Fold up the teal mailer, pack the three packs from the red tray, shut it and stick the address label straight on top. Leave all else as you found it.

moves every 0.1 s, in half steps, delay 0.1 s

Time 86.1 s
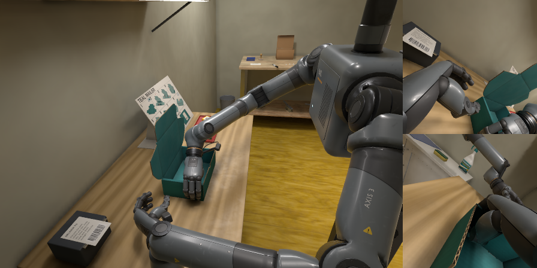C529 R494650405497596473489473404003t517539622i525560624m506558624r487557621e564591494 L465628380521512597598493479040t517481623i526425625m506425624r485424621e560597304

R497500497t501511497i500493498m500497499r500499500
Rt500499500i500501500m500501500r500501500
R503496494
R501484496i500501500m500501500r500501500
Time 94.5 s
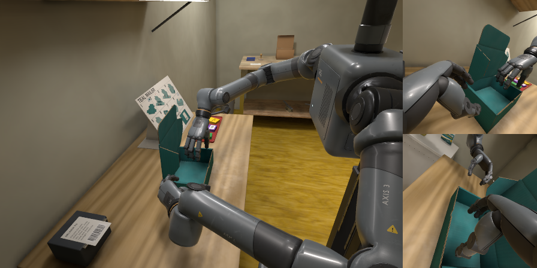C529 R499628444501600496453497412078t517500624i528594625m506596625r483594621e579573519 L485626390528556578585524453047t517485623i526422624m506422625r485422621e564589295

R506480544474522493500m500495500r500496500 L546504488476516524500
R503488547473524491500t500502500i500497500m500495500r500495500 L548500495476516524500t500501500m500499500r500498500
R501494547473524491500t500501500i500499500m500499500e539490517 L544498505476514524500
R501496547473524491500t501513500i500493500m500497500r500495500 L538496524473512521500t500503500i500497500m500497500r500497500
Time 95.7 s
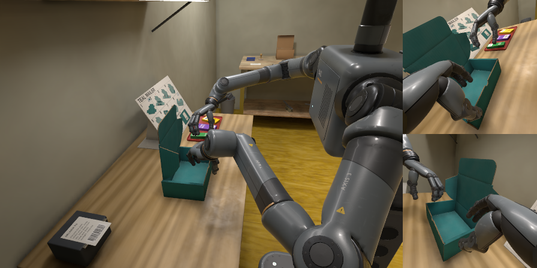C529 R501622471501581442414471459049t517514624i526579625m506580625r485579621e604571528 L504623417507598521562512422062t517493623i527414624m506414625r484414621e550587302

R496506537471520490500t500504500i500497500m500499500 L464508554479496508500t500504500i500496500m500496500r500496500
R493506531471518490500t501513498i499491499m500496499 L445518542482494505500
R490508529468518490500t500502500i500499500m500498500 L440528532483492504500t500503500i500497500m500497500r500497500
R488510527468518490500e502526489 L450538525486494503500m500498500
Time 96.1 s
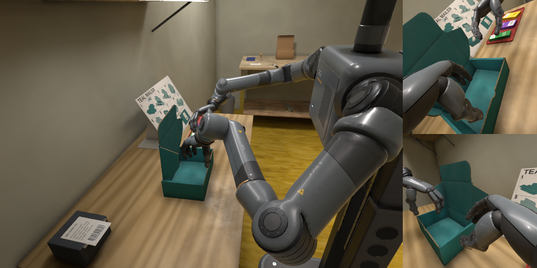C529 R499622479497567425407472479035t517522623i526572625m506576624r485576621e608576527 L495626428502600505564503423070t517496623i528410624m506410625r484410621e538591319

R488510525468516490500 L471552514
R488510525470516489500 L487566505499498501500
R487510520468516490500 L499578499
R485510519468514490500 L501578499
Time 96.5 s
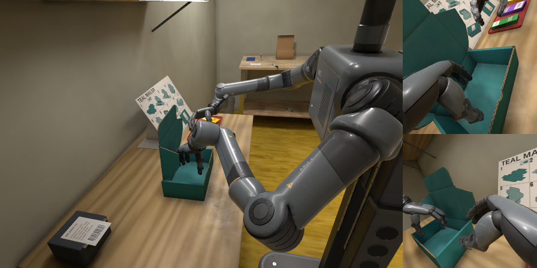C529 R496624484491548413403477497039t517519624i526575625m506575625r485576621e608582524 L490638430501600500566499425073t516498623i528409624m506408625r483408621e536593327

R487514520467514489500e496538478 L503574500
R484514523470516489500e497542473 L500562500
R480516522471516487500e495542471 L500546500
R467512518478516485500e481528477 L500530500
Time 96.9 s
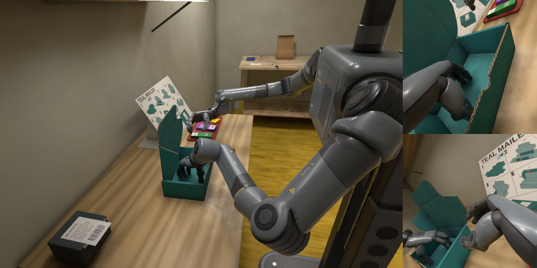C529 R493626488484528405402486512040t517519624i526575625m506575625r485576621e607590519 L489652431500600500566500425073t516498623i528409624m506409624r483408621e540598328

R447508514497512486500e462502495 L503526494
R427506512515506487500e444476508 Lm500497501
R417506508528502485500
R417502505533502484500 Lt502500500
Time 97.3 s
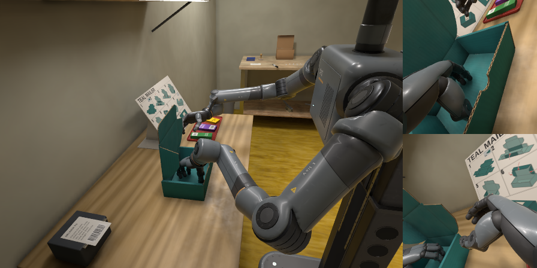C529 R481627491481530407402496519040t517519624i526575625m506575625r485576621e599591517 L490652431500600500566501425074t516499623i528409624m506409624r483408621e540599329

R418498503536500487500 L501526493499500499500t502499501
R432498503532500489500 Lm500497502
R460500502 Lt502499501
R487504502
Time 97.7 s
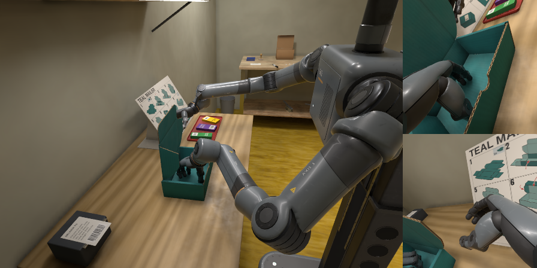C529 R466628492485552416402500518040t517519624i526575625m506575625r485576621e584583517 L489652431500600500565501424074t516499624i528409624m506409624r483408621e540599329

Lt502499500m500496501
hold
Lt503499500m500496501
Lm500495501
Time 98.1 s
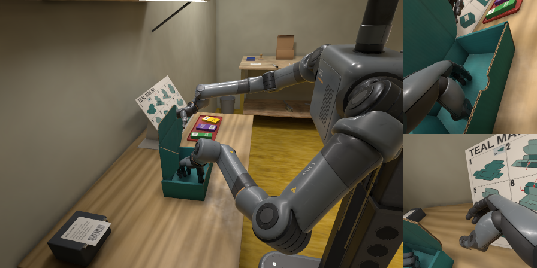C529 R466628492484553416402500519040t517519624i526575625m506575625r485576621e583582517 L490652431499600500565501424073t516499623i528409624m506409624r483408621e540599329

R493504502
hold
R493504502
hold
